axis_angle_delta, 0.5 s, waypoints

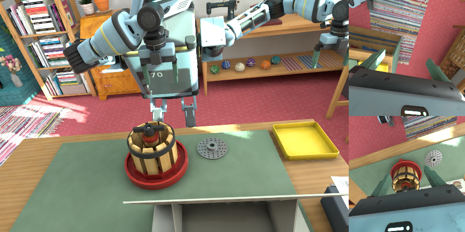R 432 46 281, 0 1 -100, 3 100 1, 87. L 230 709 190, 0 0 -100, 0 100 0, 110. Base. Camera 1116 170 644, -79 -11 -60, -6 99 -12

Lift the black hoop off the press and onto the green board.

right position: 4.3 -4.0 0.0; rotation: 0.19 0.26 -0.95 18.5; gripper: 6.0
left position: 0.0 0.0 0.0
base: 0.0 0.0 0.0
